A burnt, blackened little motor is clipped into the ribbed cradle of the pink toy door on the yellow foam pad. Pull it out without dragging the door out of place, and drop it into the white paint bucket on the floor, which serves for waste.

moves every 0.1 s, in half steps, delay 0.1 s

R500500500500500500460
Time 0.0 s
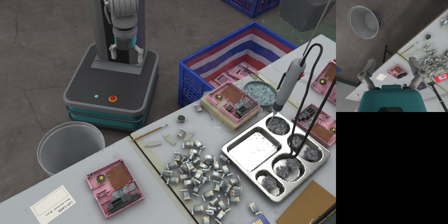C549 R478656439500600500599500483070e471608462

R516500498500496500500
R543500497499488502500
R570500494498480504500
R593500493498474504500
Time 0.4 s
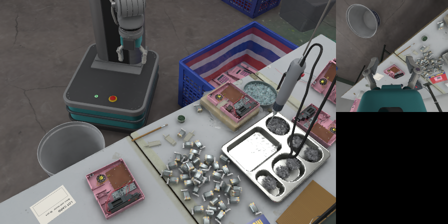C549 R484656438499600500599501489055e475608461

R603500491498472505500
R606500492498472505500
R606500492500470504500
R604500492500470504500
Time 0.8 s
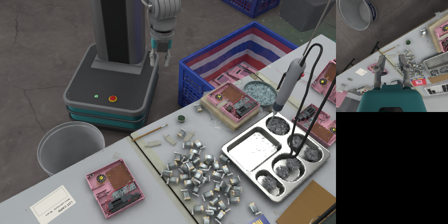C549 R506656436495600498599505510030e495608459

R605500490498470504500
R606498492498472504500
R606498492498472504500
R604498492498470504500
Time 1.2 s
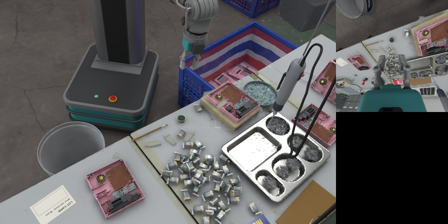C549 R529656434492600496595509531030e517608456

R604498492498470504500
R604500492498472504500
R604500492498472505500
R604498492498470505500
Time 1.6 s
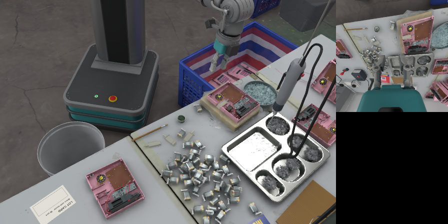C549 R551656432490599492585513551030e538608454

R593498493498474504500
R570498494499480502500
R540500498500488500500
R515500500500496500500
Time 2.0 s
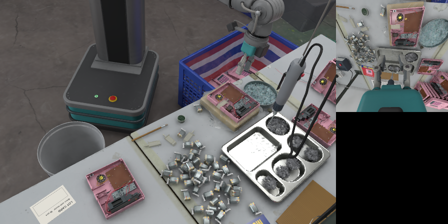C549 R569656430488599490574516565030e557608453

R502500501
hold
hold
R500504500
R500514500e500514500
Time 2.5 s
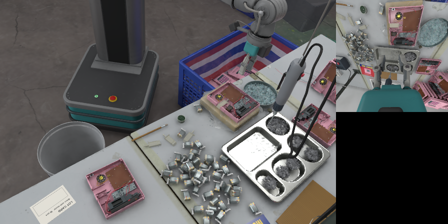C549 R570656430488599489574516565030e559608453

R500526500e500526500
R500538500e498536499
R500550500e498544499
R500560500e497546497
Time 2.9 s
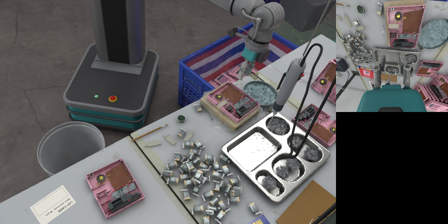C549 R570662430488599490574516565030e559613453

R500556500e499544497
R500556500e500544500
R500558500e500544500
R500556500e500544500
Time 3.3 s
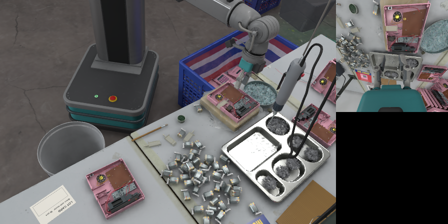C549 R570672430489599490574515565030e559623453

R500556500e500544500
R500556500e500544500
R500558500e498544499
R500556500e500544500
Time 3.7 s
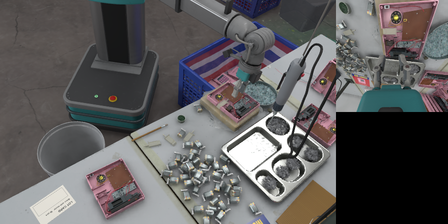C549 R570682430489599490574515565030e559633453

R500556500e500544500
R500550500e500544500
R500538500e502538501
R500520500e502522501
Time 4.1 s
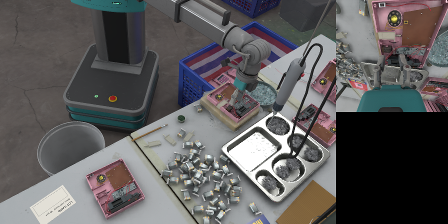C549 R570692430489599490574515565030e559643453

hold
hold
hold
hold
R482500496500502500500
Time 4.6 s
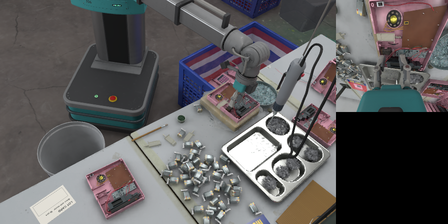C549 R570694430488599489574516565030e559645453

R466500492500504500500
R475500493
hold
hold
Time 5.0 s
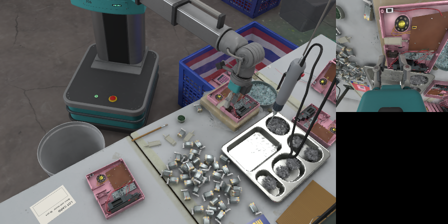C549 R565694429488599490575516564030e555645452

hold
hold
R500508500e500510500
R500520500e500520500
R500526500e500526500
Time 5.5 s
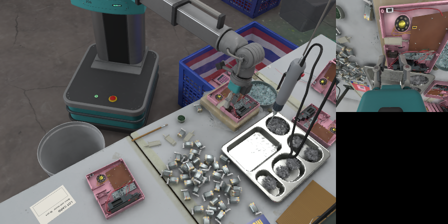C549 R565694429488599490575516564030e555646452

R500518500e500518500
hold
R498500499
hold
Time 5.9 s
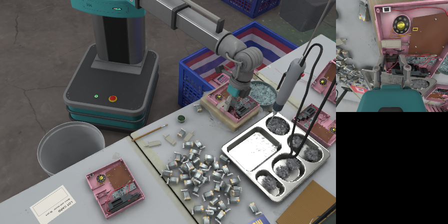C549 R566698429488599490575516564030e555650452

hold
hold
R498500499509502509500
R499498497517504516500
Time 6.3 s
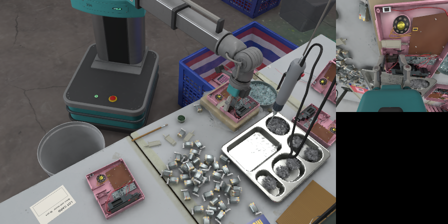C549 R566698429489599490575515564030e555650452

R499496497519504517500
R499494497515504515500
R498496499509502509500
hold
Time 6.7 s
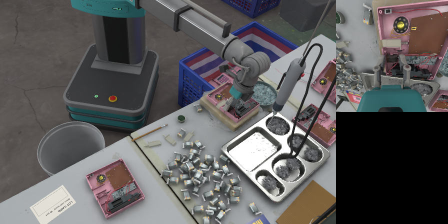C549 R565697429478598502575516564030e560650446

hold
R500500500501500503488
hold
R500500500500500500500
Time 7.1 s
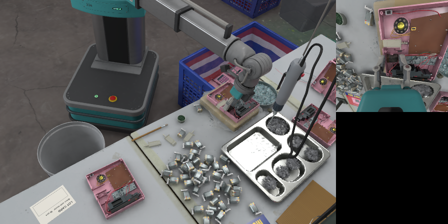C549 R565697429476597504575516564030e561650445

hold
hold
hold
R500498500500500500490
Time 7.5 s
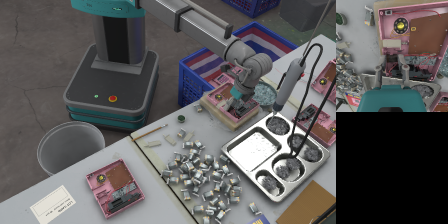C549 R565697429476597504575516564025e561650445

R500498500499500502500
R500498500495500502500
R502498501483498503500
R503496503473496506500
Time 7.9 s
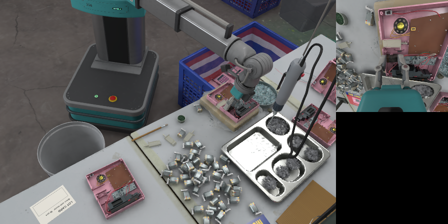C549 R565697429476597503575517564024e561650445

R502492505466494507500
R502490505465492504500
R501492503478494501500
R502496501491498500500
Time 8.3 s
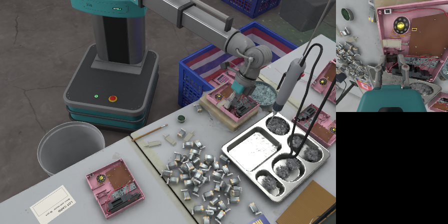C549 R566695430472594480571534561024e562650456

R500498500
hold
hold
hold
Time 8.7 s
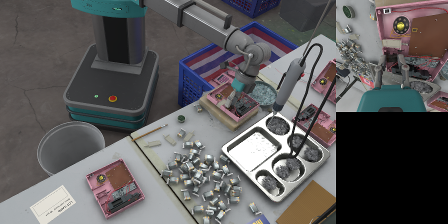C549 R566695430472593476571537560024e563650458

R500502500
R500506500
R500508500
hold
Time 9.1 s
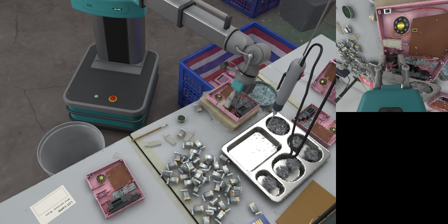C549 R566696430472593476571537560024e562650458

hold
hold
R502496501496500505500
R503490503491500511500
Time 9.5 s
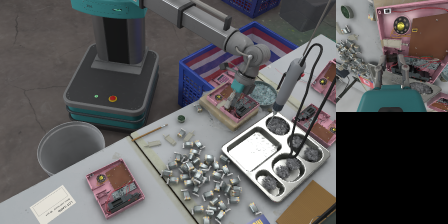C549 R566696430472593476571537560024e562651458

R503486503487500514500
R503486503487500514500
R502490501491500509500
hold
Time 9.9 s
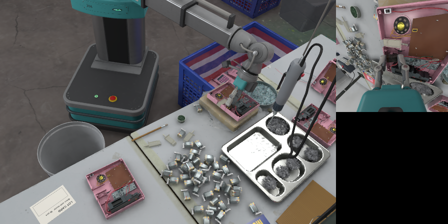C549 R566694430464588469567547557024e566651462

hold
hold
hold
R500506500e500508500
R500514500e500516500
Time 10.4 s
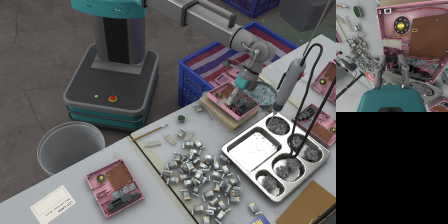C549 R567694430463587468566549556024e567651462

R500516500e500516500
hold
hold
hold
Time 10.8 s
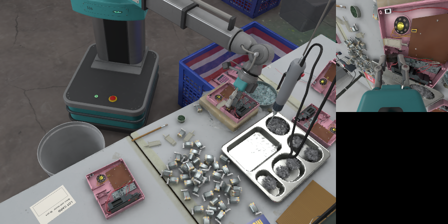C549 R567696430463587468566549556024e567654462

R501494503496500505500
R501490503491500509500
R503486503491500511500
R504486502491500511500
R502490501
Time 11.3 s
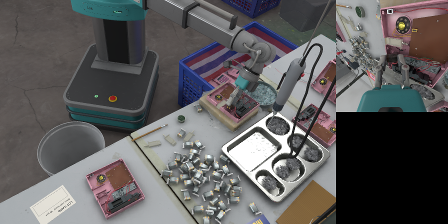C549 R567694430458583464564555554024e569654464

R500496500497500503500
hold
hold
hold
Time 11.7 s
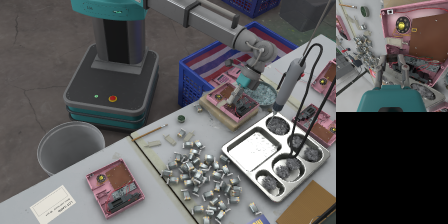C549 R567693431455581462562559552024e571653465

hold
R500506500e502508501
R500514500e502516501
R502516501e500516500
hold
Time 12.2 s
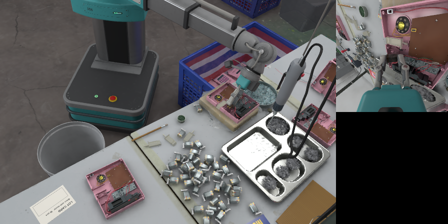C549 R567695430455581461562559552024e571655465

hold
hold
hold
R500500500500500500510
R500500500500500500503
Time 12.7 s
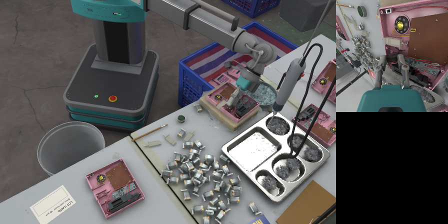C549 R567695431455581462562559552024e571656465

R499500502499500502500
R503494503496500505500
R505488502492500508500
R502482496491500511500
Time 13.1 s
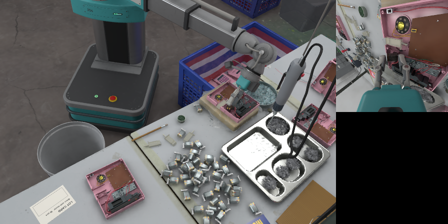C549 R567695431454580460561561551027e572656466

R500482491497492516500
R499490493518466528500
R499496497538442537500
R500498500546432540500
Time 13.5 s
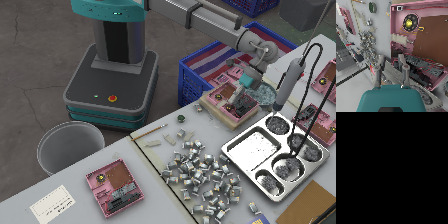C549 R568692430449574456546567559027e574656467

R500500500547430543500
R500500500549430543500
R500500500549430542500
R500498500549428542500
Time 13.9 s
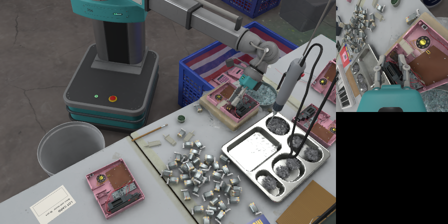C549 R568692430448573456489545589027e575656467

R500498500549428543500
R500500500539442535500
R500500500521470518500
R500500500507492505500
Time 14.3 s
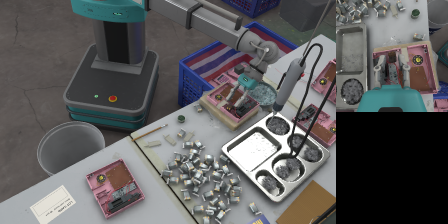C549 R568692430449574456438504579027e574656467

hold
R500500500500500500500
hold
R498500499
R493502495501496498500
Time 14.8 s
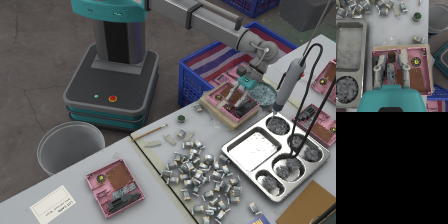C549 R568692430449574456435500576027e574656467

R491508491504496495500
R489514491509498491500
R492516492510500487500
R495514496509500489500
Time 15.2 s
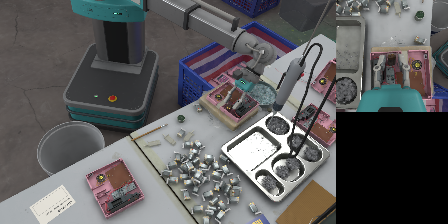C549 R566694428453578458434500575027e571656465

R498508499
hold
R500500500501500498500
R500500500501500498482
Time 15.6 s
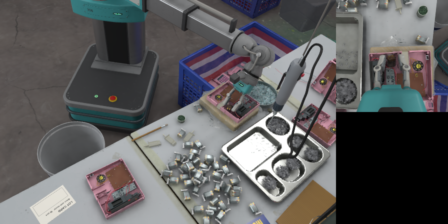C549 R565696428456581461434500575027e569656463

hold
hold
hold
hold
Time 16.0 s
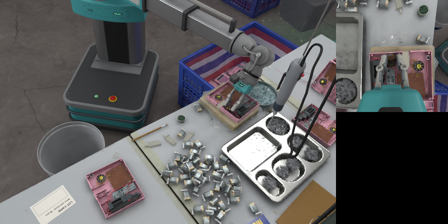C549 R565696428457581461434500575020e569656463

hold
hold
hold
R498494499498500504500
R495490498495500507500
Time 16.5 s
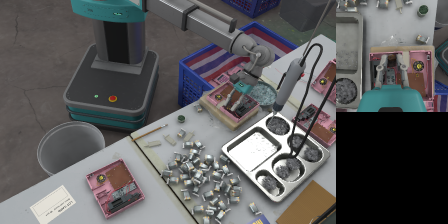C549 R565696428457581461434501575019e569656463

R493488497491500509500
R491488496491500509500
R491486496491500509500
R489484495491500509500
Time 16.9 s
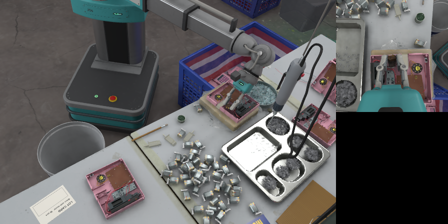C549 R564694427452577457434500575019e569656464

hold
hold
hold
R491488500495502507500
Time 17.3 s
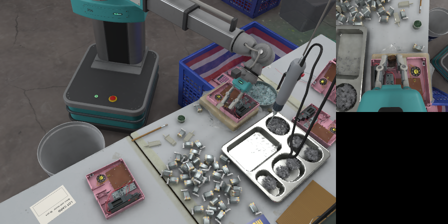C549 R563692426449573454434500575019e570656465

R476478505488504512500
R442480512491508511500
R408488516495512507500
R392494518497514503500
